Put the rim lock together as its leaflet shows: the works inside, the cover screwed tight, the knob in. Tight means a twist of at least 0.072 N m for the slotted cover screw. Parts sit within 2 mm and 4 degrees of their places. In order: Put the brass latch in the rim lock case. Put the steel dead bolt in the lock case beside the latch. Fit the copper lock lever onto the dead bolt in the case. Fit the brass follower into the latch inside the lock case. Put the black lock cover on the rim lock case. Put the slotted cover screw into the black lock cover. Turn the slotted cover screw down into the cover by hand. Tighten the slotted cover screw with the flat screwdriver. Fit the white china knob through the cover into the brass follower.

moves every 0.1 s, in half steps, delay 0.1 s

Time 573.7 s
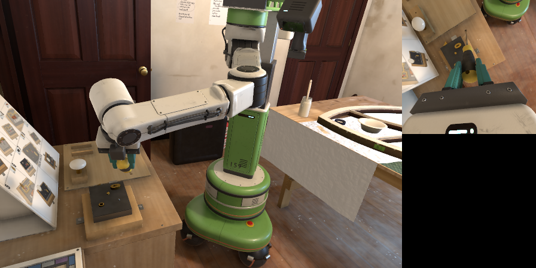C526 R455601407497591540600500508032e532547420

R470460508470514498500e480442502
R470464512470514498500
R472466514472514500500
R476468514472514502500
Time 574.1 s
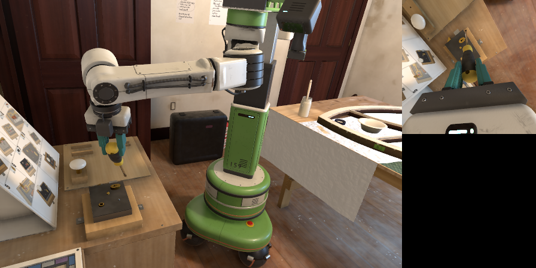C526 R448594409501598520600500498032e528535420

R476470514470516502500
R478474516470514502500
R480478516472514502500
R484480514472514502500
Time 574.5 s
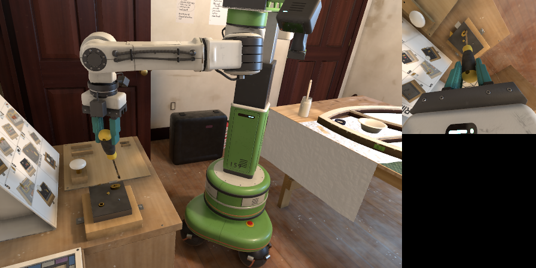C526 R443588413499600496599500486032e526525422

R484484514470514504500e496458508
R484490512470514506500
R486496512472514506500
R490510514474514506500
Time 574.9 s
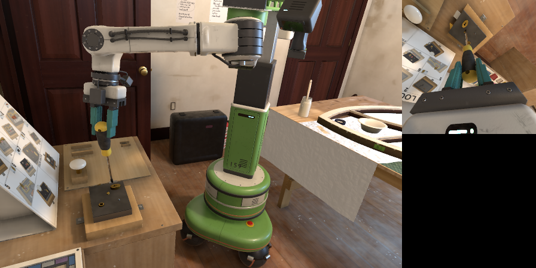C526 R440586415495597477597500478032e525519423

R494520516476512506500
R498516510486508504500
hold
hold
